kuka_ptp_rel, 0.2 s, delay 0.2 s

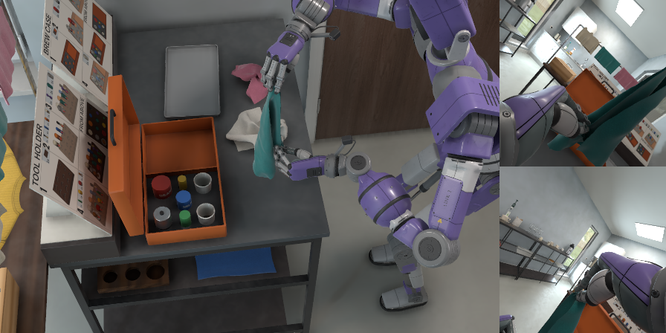R joints 99 40 -51 120 62 -55 28, 507 22 1212, 37 45 -82, 52 63 58, 0, tips 13 40 125, 22 49 125, 4 50 126, -12 47 122. L joints 46 47 -57 128 150 50 -21, 499 53 995, 57 -80 -17, -82 -58 0, 0, tips 14 -43 124, 22 -48 125, 7 -48 126, -12 -47 122. Torso joints 446. Base. Camera 688 1182 2507, -6 -58 -81, -99 12 -2

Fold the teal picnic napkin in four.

R: PTP_REL {A1 0.09, A2 0.16, A3 -0.02, A4 -0.13, A5 0.54, A6 -0.18, A7 -0.28}
L: PTP_REL {A1 -1.14, A2 1.65, A3 1.13, A4 -1.41, A5 -3.87, A6 -5.63, A7 2.92}
L: GRIP(0.1)
